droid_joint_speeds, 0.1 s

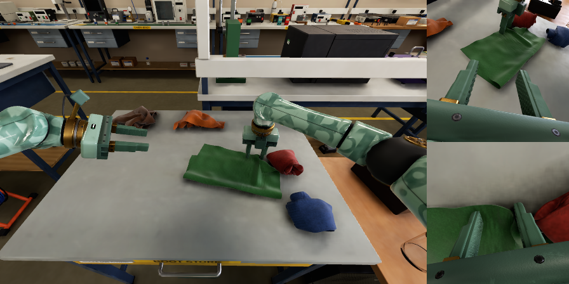R joints 88 24 -81 71 111 -107 88, 608 -156 815, 0 0 -100, -14 -99 0, 42. L joints 87 73 -79 115 142 -41 -45, 516 187 980, 31 -85 -42, -94 -34 -1, 50. Torso joints 231. Base. Head 0 43. Camera 197 0 1270, 73 0 -68, 0 -100 0

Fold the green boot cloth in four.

[-0.01, 0.00, 0.00, 0.01, 0.00, 0.01, 0.01, 0.68, 0.00, 0.00, 0.00, 0.00, 0.00, 0.00, 0.00, 0.54, 0.000, 0.000, 0.000, 0.00, 0.00, 0.00]
